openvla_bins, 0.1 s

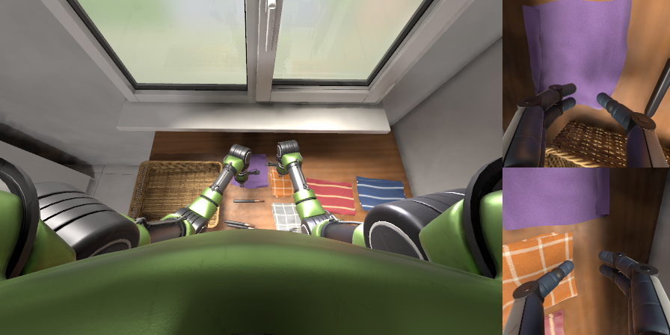R 151 -15 1005, 0 -6 100, -1 -100 -6, 36, tips 0 -27 145, 12 26 146, -12 26 147. L -46 43 988, -1 12 99, 0 99 -12, 30, tips 0 24 146, 12 -23 146, -12 -22 147. Base. Head 0 69. Camera 1016, 0 -36 -93

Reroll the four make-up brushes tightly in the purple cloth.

132 135 125 125 128 128 74 128 128 128 128 128 128 128 128 128 131 143 125 119 129 127 61 128 128 128 128 128 128 128 128 128 128 128 128 128 128
